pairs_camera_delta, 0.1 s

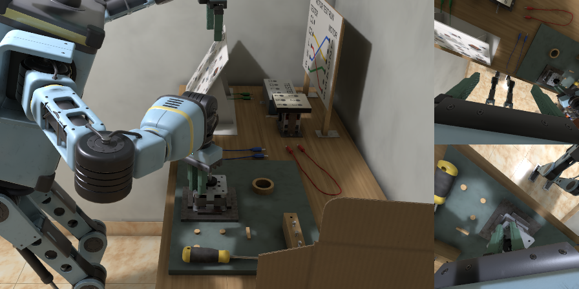R -47 103 1132, -2 87 49, -78 -32 54, 16. L -9 -322 1327, -3 88 48, 19 48 -86, 110. Base. Camera 734, 3 -88 -48

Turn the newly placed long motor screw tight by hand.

R: position x=+0 y=+0 z=+0 grip=-16 | L: position x=+0 y=+0 z=+0
